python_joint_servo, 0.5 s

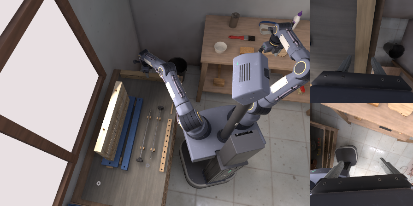R joints 9 -2 -4 98 -20 79 -10, 355 -371 400, 0 0 -100, 0 -100 0, 110. L joints 5 74 -40 38 21 67 44, 648 371 92, -1 -1 -100, 92 -38 0, 60. Torso joints 594. Base. Camera -368 391 1517, 46 -1 -89, -20 -98 -9
right.servo_j([0.160, -0.026, -0.076, 1.714, -0.347, 1.380, -0.183])
right.gripper.move(0.110)
left.servo_j([0.093, 1.298, -0.691, 0.668, 0.362, 1.173, 0.772])
left.gripper.move(0.060)
torso.move(0.594)
base.move(0.000, 0.000, 0.000)

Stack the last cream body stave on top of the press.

left.servo_j([0.127, 1.379, -0.679, 0.624, 0.364, 1.121, 0.782])
